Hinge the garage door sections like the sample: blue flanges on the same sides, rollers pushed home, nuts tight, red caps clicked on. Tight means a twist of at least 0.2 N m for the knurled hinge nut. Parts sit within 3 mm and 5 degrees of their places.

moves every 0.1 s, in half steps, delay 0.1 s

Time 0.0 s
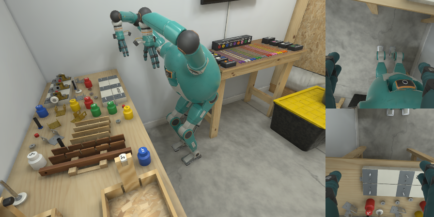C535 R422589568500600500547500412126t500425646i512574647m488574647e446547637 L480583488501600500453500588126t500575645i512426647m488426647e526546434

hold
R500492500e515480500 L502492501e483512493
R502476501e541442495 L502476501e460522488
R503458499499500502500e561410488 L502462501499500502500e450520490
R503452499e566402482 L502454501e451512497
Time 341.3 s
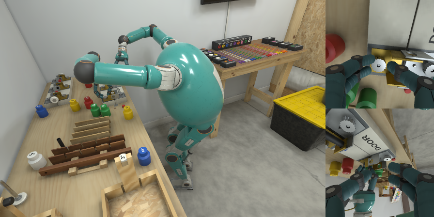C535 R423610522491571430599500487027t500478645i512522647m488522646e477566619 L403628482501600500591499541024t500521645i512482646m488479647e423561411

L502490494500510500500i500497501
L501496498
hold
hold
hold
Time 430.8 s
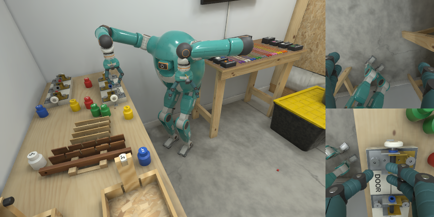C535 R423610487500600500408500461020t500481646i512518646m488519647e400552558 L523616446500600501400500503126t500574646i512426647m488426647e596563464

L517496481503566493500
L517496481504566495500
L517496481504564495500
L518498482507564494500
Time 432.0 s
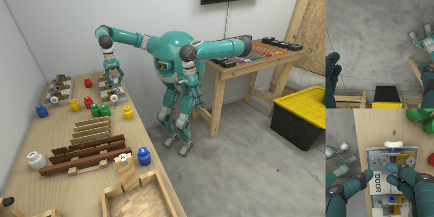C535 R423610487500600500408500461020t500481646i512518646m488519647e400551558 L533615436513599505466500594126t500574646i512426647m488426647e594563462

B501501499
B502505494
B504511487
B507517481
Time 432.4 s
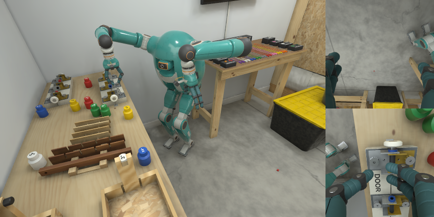C535 R422610487500600500407500463020t500481646i512518646m488519647e401551558 L531614433513599504468500595126t500574646i512426647m488426647e593563459

B510522475
B512527470
B513530466
B515533463
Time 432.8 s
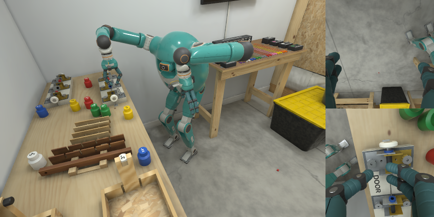C535 R420610485500600500404500472020t500481646i512518646m488519647e405551558 L523615421513599503477500597126t500574646i512426647m488426647e588563442

B516534461
B516535459
B515535459
B515534461
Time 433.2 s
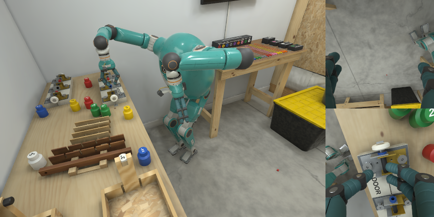C535 R416610483500600500402500483020t500481646i512518646m488519647e411551557 L512615408514599502488500599126t500574646i512426647m488426647e578563420

B514532464
B513529467
B511525471
B509520476
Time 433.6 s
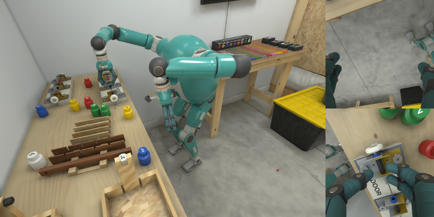C535 R413610481500600500400500494020t500481646i512518646m488519647e415551556 L500615396514599500499500600126t500574646i512426647m488426647e568563403

B507515482
B505510488
hold
B500503497
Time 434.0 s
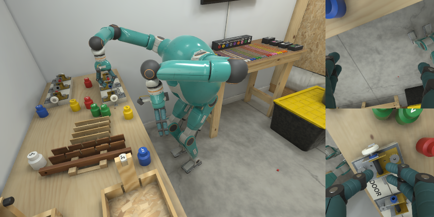C535 R412610481500600500400500497020t500481646i512518646m488519647e417551555 L496615394514599500502500600126t500574646i512426647m488426647e563563397

B500507493
B500513486
B501519481
B501524476
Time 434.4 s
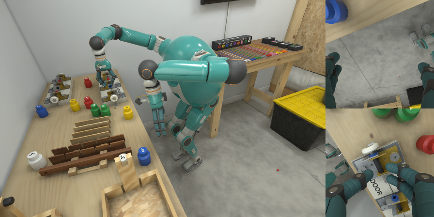C535 R413610482500600500400500500020t500481646i512518646m488519647e420551556 L494614391514599499505500600126t500574646i512426647m488426647e561563392

B502528471
B502531468
B502533465
B502535463
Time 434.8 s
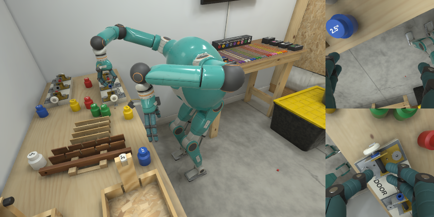C535 R414610482500600500401500511020t500481646i512518646m488519647e429551555 L485615383513599498516500599126t500574646i512426647m488426647e553563378

B502536462
B502536462
B502535463
B502533465
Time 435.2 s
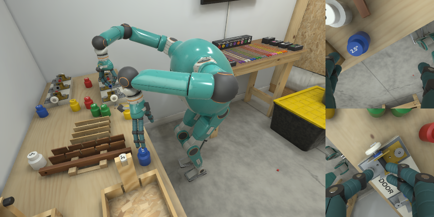C535 R416610482500600500403500522020t500481646i512518646m488519647e439551553 L476615376513599496527500596126t500574646i512426647m488426647e542563364

B502531467
B502528471
B502524475
B501519480
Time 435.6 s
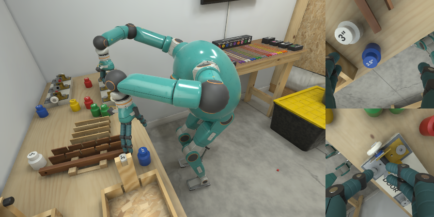C535 R417610482500600500404500530020t500481646i512518646m488519647e446551551 L469615372513599495535500594126t500574646i512426647m488426647e532563353

B500513486
B500508492
B499504495
B493504490
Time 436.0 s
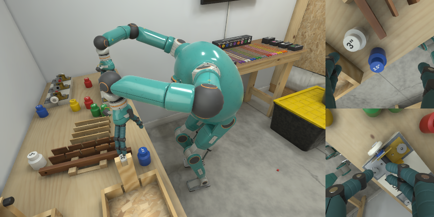C535 R418610482500600500405500533020t500481646i512518646m488519647e449551550 L466615371513599495537500593126t500574646i512426647m488426647e529563350

B483510477
L504498500500500500500 B471518461
B462524448
B455529439
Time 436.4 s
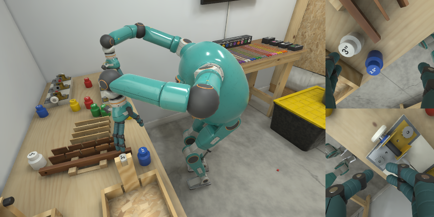C535 R430610492500600500409500542020t500481646i512518646m488519647e468551556 L466614376512599493547500588126t500574646i512426647m488426647e526563348

B450533431
B448535427
B449535427
B451533431
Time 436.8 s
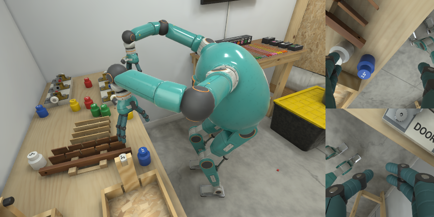C535 R458610507500600500421500561020t500481646i512518646m488519647e509551562 L468614386511599491565500576126t500574646i512426647m488426647e521563346

B455529438
B462525447
B470519458
B480513472
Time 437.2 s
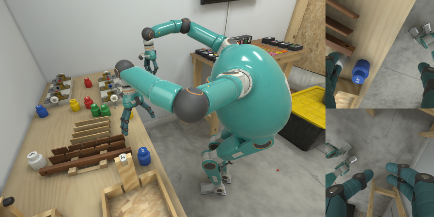C535 R483609514500600501432499574020t500481646i512518646m488519647e540551560 L472614393509599489577500564126t500574646i512426647m488426647e517563345

B491506486
B494501492
B486499484
B473499468
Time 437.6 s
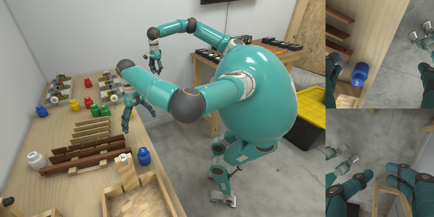C535 R489611518501600500436500577020t500481646i512518646m488519647e549551559 L472615398509599489580500560126t500574646i512426647m488426647e516563346

B461500454
B450502442
B443503434
B439503429
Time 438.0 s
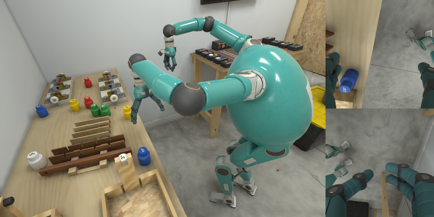C535 R518610528500600500448500586020t500481646i512518646m488519647e585551560 L483615412507599488588500547126t500574646i512426647m488426647e518563355

B439503427
B440503429
B443503433
B450502440
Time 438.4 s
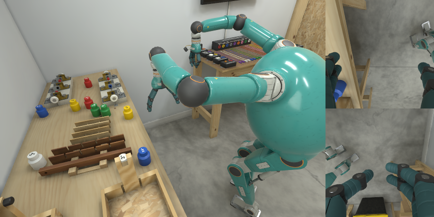C535 R560610534500600500468500595020t500481646i512518646m488519647e632551551 L501614428504599487596500528126t500574646i512426647m488426647e523563365

B458502449
B469501463
B481500477
B492499490
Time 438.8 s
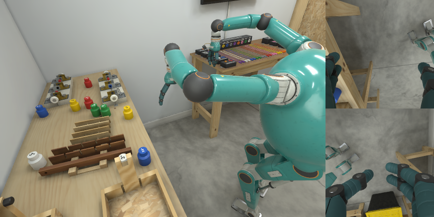C535 R584609533500600501479499598020t500481646i512518646m488519647e657551542 L513614435502599486599500516126t500574646i512426647m488426647e527563370

B494496491
B486491480
B474485464
B462480450
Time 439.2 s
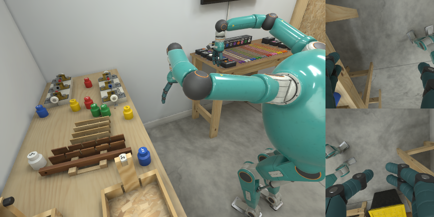C535 R596610536501600500485500599020t500481646i512518646m488519647e671551540 L519615442502599486600499510126t500574646i512426647m488426647e530563376

B454475439
B449473432
B446472428
B445472427
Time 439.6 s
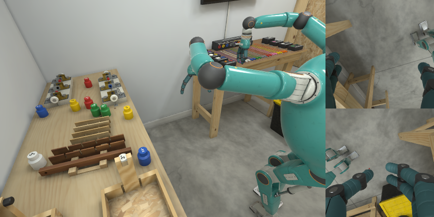C535 R649610536500600500508500600020t500481646i512518646m488519647e716551526 L553615461498599486599500487126t500574646i512426647m488426647e546563393

B446472428
B450474434
B457477442
B465481452
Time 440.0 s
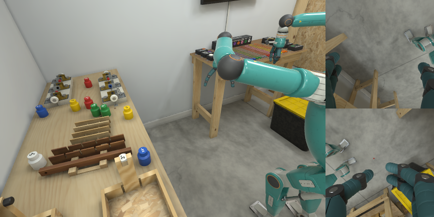C535 R693610526500600500526500596020t500481646i512518646m488519647e759551502 L585614471495599487595500469126t500574646i512426647m488426647e566563406

B474486464
B485492479
B495497492
hold
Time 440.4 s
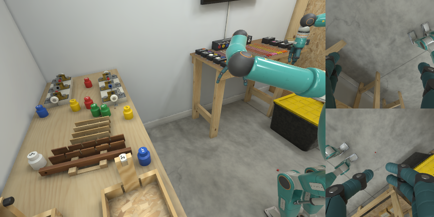C535 R705609521500600500532500595020t500481646i512518646m488519647e773551491 L594614473495599487593500463126t500574646i512426647m488426647e573563410

hold
hold
hold
hold
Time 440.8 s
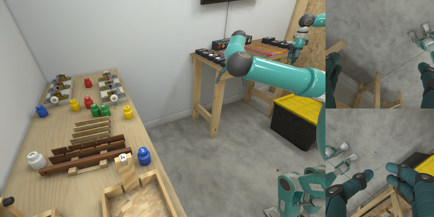C535 R705610522500600500532500595020t500481646i512518646m488519647e773551492 L593614473495599487593500464126t500574646i512426647m488426647e573563410

hold
R509530495500526500500t500498500i500502501m500501500 L516536502502494501500
R518558488500552500500t500493500i500508501m500507500 L536572506504488502500
R523570486500562500500t500493500i500508500 L549596507504486500500
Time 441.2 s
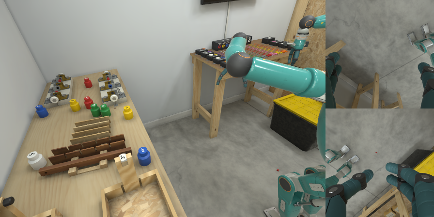C535 R706616521501600500549499587024t500479646i512520647m488520647e775553492 L597622474495599488595501468126t500574646i512426647m488426647e573565411

R523570486500564500500 L555608508504484500500
R523572486500566500500 L557614508504482500500
R521572485499566502500i500501500e519514501 L557614508504482500500
R521572485501566503500 L557614508506482500500e508540544
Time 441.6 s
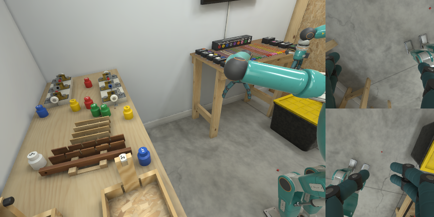C535 R711631517500600500584500555035t500474646i512525646m488525647e780557493 L609646475496599490598502480126t500574646i512426647m488426647e573573418

R523570486500566500500 L557612508506482500500e510544545
R521568485500564500500 L557610508507482499500e513552547
R521572485500564500500 L555614508505482498500e516562545
R523572486500566500500 L555614508504480500500e521568548
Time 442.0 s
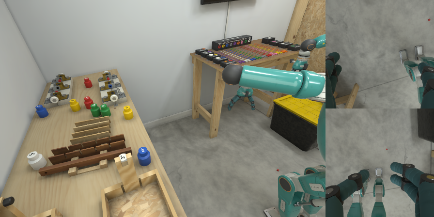C535 R716647514500600500600500509035t500474646i512526647m488525647e782561493 L622671477498600494600502494126t500574646i512426647m488426647e576585429

R523570486500566500500 L557612508506482500500
R524572484500566500500 L558614507505482498500
R521570485502564501500 L555610508505482498500
R521570485502566501500 L553610507505482498500
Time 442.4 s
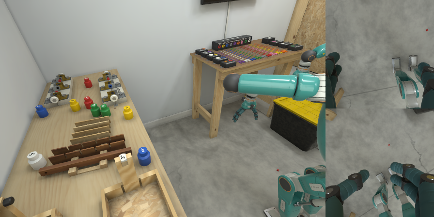C535 R721662511500600500592500462035t500474646i512526647m488525647e784567495 L634695479499600496600501508126t500574646i512426647m488426647e583602438

R521572485500566500500 L553604507507484499500
R523572486499566502500 L545588506504486500500
R523572486499566502500 L534568506504488500500e536548517
R521570485500566500500 L518538503
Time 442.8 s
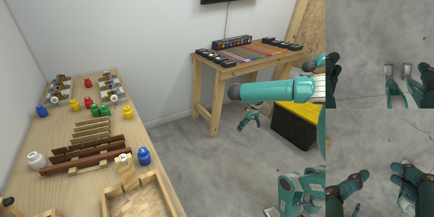C535 R726680507500600500558500419035t500474646i512526647m488525647e785575496 L645715480500600500598500519126t500574646i512426647m488426647e592616443

R521570485500564500500e498536504
R521570485502564501500
R523570486502566501500 L500500500
R523570486500566500500
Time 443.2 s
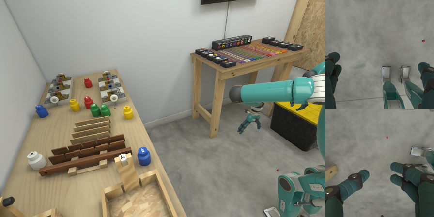C535 R730693504500600500520500402035t500474646i512526647m488525647e785584496 L645716480500600500598500520126t500574646i512426647m488426647e593617443

R521572485500564500500
R521572485500564500500e504552495
R523570486500566500500e506552492
R521566485502562501500e509552489
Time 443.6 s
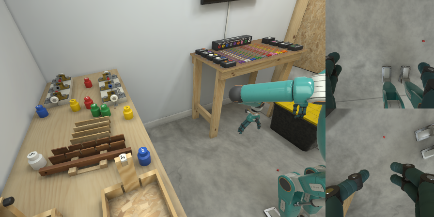C535 R736710500500600500466500406035t500474646i512526647m488525647e787596495 L645716480500600500598500519126t500574646i512426647m488426647e593617443

R519560486502556501500e509550489
R512538492500534500500
R503512497500512500500
hold
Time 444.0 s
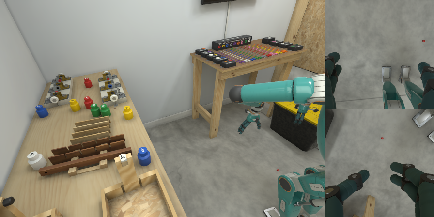C535 R738717499500600500447500415035t500474646i512526647m488525647e788603493 L645716480500600500598500519126t500574646i512426647m488426647e593617443

hold
hold
R500504500e508510497 L501506498
R501514498e518530494 L502514496498500499500e497522497
R502524496e525546493 L500524496e494536493
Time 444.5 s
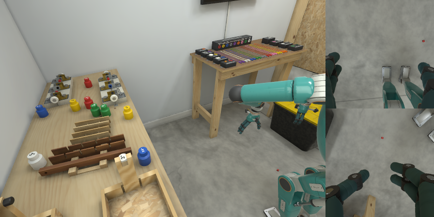C535 R738718498500600500447500415035t500474646i512526647m488525647e789606493 L645717480500600500598500519126t500574646i512426647m488426647e593619443

R502530496498500499500e525554493 L499530497e493544495
R500534500e522558494 L500534500e493548497
R501544498e522564494 L500542500500500500500e494554498
R500548500e518568492 L500548500e497558497
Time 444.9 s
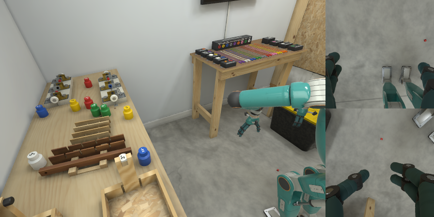C535 R738725498501600499447499415035t500474646i512526647m488525647e794619491 L645724479500600499598500519126t500574646i512426647m488426647e592630442

R499548502e516566493 L499548502e499556497
R499544502e513560495 L499544502e496552498
R500544500e513558495 L500542500e496550498
R500542500e513556495 L500542500e496548498
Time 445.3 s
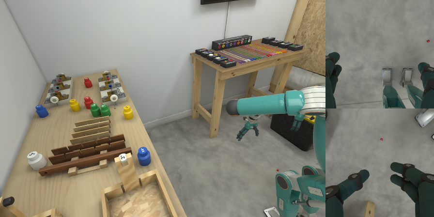C535 R738736498501600499447500415035t500474646i512526647m488525647e797633490 L645735479500600499598500520126t500574646i512426647m488426647e591642441

R500540500e510554496 L500540500e498548499
R500542500e510554496 L500542500e498548499
R499538502e510550497 L500540500e498546499
R499540502e508552497 L499540502e498548499
